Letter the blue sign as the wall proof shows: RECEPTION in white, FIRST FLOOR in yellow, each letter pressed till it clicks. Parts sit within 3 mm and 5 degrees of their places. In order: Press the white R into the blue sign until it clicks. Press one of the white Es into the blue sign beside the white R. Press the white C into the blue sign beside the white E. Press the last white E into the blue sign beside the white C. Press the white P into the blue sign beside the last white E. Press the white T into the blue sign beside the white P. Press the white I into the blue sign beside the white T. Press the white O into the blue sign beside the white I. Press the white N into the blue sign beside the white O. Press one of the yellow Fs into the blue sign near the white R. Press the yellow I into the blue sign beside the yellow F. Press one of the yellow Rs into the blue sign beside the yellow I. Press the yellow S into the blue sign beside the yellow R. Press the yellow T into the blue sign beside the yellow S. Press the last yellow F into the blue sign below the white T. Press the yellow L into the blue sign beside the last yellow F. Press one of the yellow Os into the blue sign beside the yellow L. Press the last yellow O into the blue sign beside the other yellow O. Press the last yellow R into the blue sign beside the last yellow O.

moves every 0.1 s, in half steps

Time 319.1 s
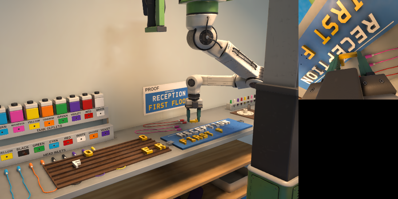C513 R564621615500600500400500502049e634552576

R604500508500564500500e528486401
R606500508500566500500e520486408
R606500508500566500500e512490416
R606500510500564498500e504494426
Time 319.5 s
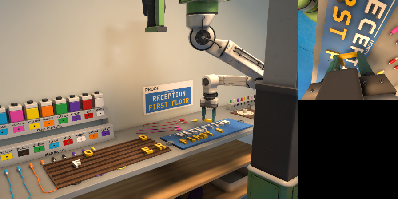C513 R587621617500600500413500550049e639549556

R604500508500564498500e499498436
R600502508500562500500e495502444
R584514506500550500500
R558532505500532500500
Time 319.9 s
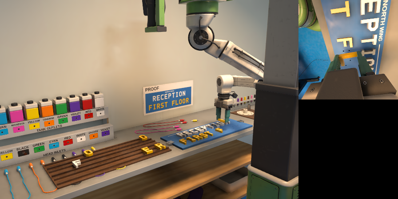C513 R607623619499600500440500580049e638549544

R532540503500516498500
R514534500
R502522500
hold
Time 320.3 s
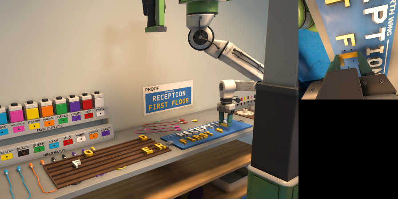C513 R610630619500600500444500583049e637552543

hold
hold
R500510500
R500520500
